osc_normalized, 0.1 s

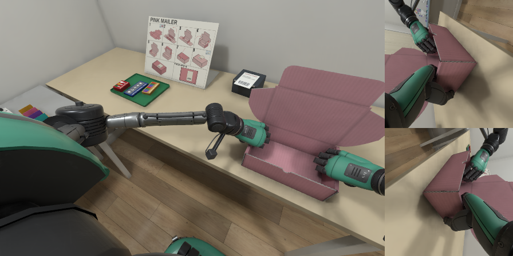R 527 -159 806, 60 -2 -80, 4 100 0, 5, tips 16 41 124, 21 60 124, 4 62 124, -12 64 121, -27 67 109. L 527 75 808, 60 2 -80, -4 100 0, 11, tips 15 -37 123, 22 -65 126, 4 -62 124, -12 -65 122, -27 -68 110. Base. Head 32 42. Camera 126 44 1290, 54 39 -75, 52 -85 -7

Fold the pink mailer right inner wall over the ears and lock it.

[0.000, 0.000, 0.000, 0.000, 0.000, 0.000, 1.00, 0.000, 0.000, 0.000, 0.000, 0.000, 0.000, 0.001, 0.001, -0.007, 0.000, 0.000, 0.000, 0.000, 0.000, 0.000, 0.000, 0.000, 0.000, 0.000, 0.000, 0.000, 0.83, 0.000, 0.000, 0.000, 0.000, 0.000, 0.000, 0.000, 0.000, 0.000, 0.000, 0.000, 0.000, 0.000, 0.000, 0.000, 0.000, 0.000, 0.000, 0.000, 0.000]
